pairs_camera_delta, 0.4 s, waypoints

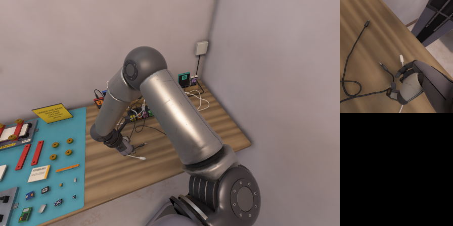R -182 142 643, -5 1 100, 49 87 2, 8, tips 14 25 90, 15 54 91, 5 37 62, -8 34 56. Base. Head -45 51. Camera 1487, 0 -63 -78

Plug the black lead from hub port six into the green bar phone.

position x=+17 y=+4 z=+2 rotation rx=-23.0 ry=+25.8 rz=-8.3 thumb thumb_x=+0 thumb_y=+1 thumb_z=+0 index index_x=+0 index_y=+0 index_z=+0 middle middle_x=+0 middle_y=+0 middle_z=+0 ring ring_x=+0 ring_y=+0 ring_z=+0 | base forward=+0 left=-1 turn_left=+0.1 | head pan=+0.2 tilt=+0.0
